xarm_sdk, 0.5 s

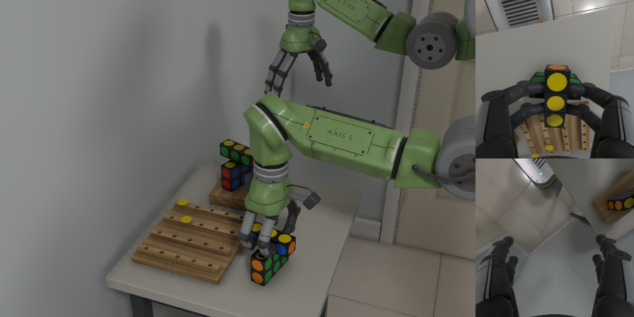R 459 -260 967, 0 0 -100, 65 76 0, 126, tips 18 -74 147, 18 74 147, -18 74 147, -18 -74 147. L 394 172 844, 0 0 -100, 22 98 0, 24, tips 18 22 129, 18 -19 128, -18 -19 129, -18 21 129. Base. Camera 156 949 1518, 31 -80 -52, -94 -35 -2
right.set_servo_cartesian([459.2, -260.4, 966.8, 179.9, 0.1, 139.1])
right.set_gripper_position(850)
right.move_thumb(18.4, -73.8, 146.7)
right.move_index(18.4, 73.7, 146.7)
right.move_middle(-18.4, 73.7, 146.7)
right.move_ring(-18.4, -73.7, 146.7)
left.set_servo_cartesian([393.6, 172.4, 844.0, 179.8, 0.0, 167.4])
left.set_gripper_position(164)
left.move_thumb(18.0, 21.6, 128.8)
left.move_index(18.4, -18.7, 128.5)
left.move_middle(-18.4, -19.5, 128.8)
left.move_ring(-18.4, 20.7, 128.7)
base.move(0.0, 0.0, 0.0)

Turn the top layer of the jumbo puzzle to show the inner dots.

right.set_servo_cartesian([460.5, -260.0, 966.3, 179.9, 0.1, 139.1])
right.move_middle(-18.4, 73.6, 146.7)
left.set_servo_cartesian([391.5, 172.9, 847.1, 180.0, -0.5, 167.4])
left.set_gripper_position(195)
left.move_thumb(18.0, 24.7, 129.1)
left.move_index(18.4, -20.1, 128.7)
left.move_middle(-18.4, -21.9, 129.1)
left.move_ring(-18.4, 22.0, 128.8)
